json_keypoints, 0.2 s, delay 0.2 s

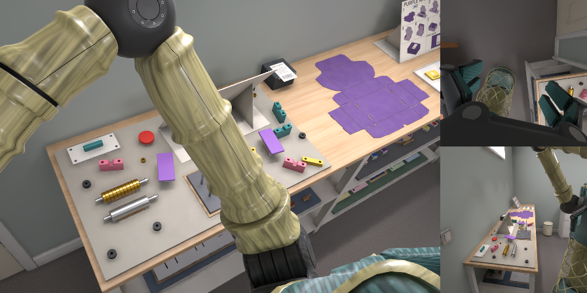R 633 -60 437, 0 0 -100, 0 -100 0, 112. Base. Camera 277 38 1097, -13 -62 -78, -99 9 10
{"arm": {"points": [633.2, -60.2, 557.2, 633.2, 5.7, 437.2, 633.2, -126.2, 437.2]}, "base": [0.0, 0.0, 0.000]}

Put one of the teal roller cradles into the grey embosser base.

{"arm": {"points": [633.3, -61.5, 557.3, 633.3, 4.5, 437.3, 633.3, -127.5, 437.3]}, "base": [0.1, 0.0, -0.209]}
